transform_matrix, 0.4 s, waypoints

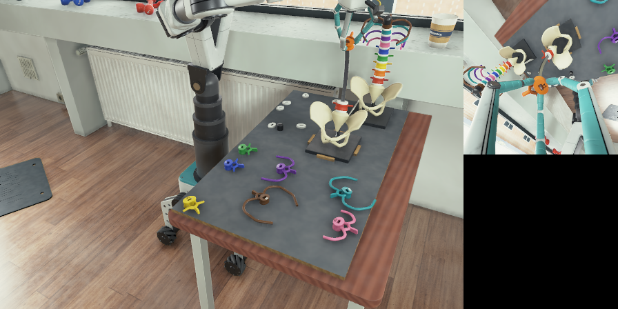R 565 -72 1116, -14 47 -87, -88 -46 -10, 30, tips 0 -22 199, 18 9 199, -19 10 199. Base. Camera 816 -1170 1451, -43 71 -55, 87 50 -4
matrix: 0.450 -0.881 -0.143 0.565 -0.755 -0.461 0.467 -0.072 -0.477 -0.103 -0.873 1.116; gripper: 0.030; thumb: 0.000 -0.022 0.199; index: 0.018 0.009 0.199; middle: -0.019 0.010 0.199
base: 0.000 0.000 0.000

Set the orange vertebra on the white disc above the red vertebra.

matrix: 0.448 -0.879 -0.165 0.565 -0.834 -0.477 0.277 -0.042 -0.321 0.013 -0.947 1.054; gripper: 0.015; thumb: 0.000 -0.012 0.196; index: 0.007 0.001 0.195; middle: -0.009 0.002 0.195
